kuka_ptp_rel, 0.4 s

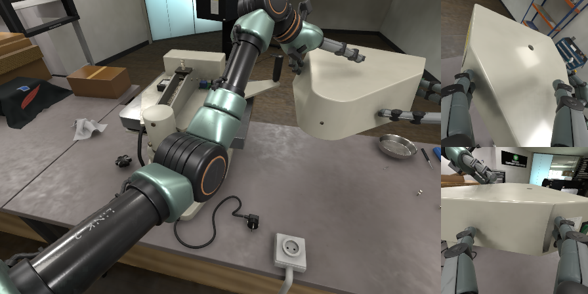R joints 36 44 99 91 -61 52, 649 -286 450, 70 69 -17, 71 -69 11, 126, tips 0 -75 145, 12 74 147, -12 74 147. L joints 77 -21 56 25 -85 92, 725 -112 492, 48 -68 -56, -55 -73 41, 126, tips 0 75 146, 12 -74 147, -12 -75 146. Torso joints 721. Camera 139 16 691, 73 17 -66, 22 -97 0

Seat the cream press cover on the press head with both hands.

R: PTP_REL {A1 0.37, A2 0.17, A3 -0.06, A4 0.08, A5 -0.22, A6 0.27}
R: GRIP(117.2)
L: PTP_REL {A1 0.56, A2 0.12, A3 -0.48, A4 0.20, A5 0.00, A6 0.12}
L: GRIP(117.5)
SET_torso({t1 4.7})
